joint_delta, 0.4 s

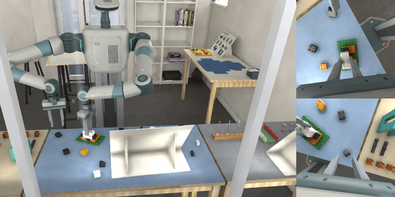R joints 72 67 -106 138 -120 74 -111, 364 -321 87, 0 0 -100, 11 -99 0, 52. L joints 72 -1 -102 98 70 -81 -14, 437 -130 65, 0 0 -100, -90 44 0, 31. Torso joints 809. Base. Camera 1714 17 934, -88 15 -45, 15 99 3

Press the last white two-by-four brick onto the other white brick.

R500500500499500500499500 L498499499494499502496470 B500500500
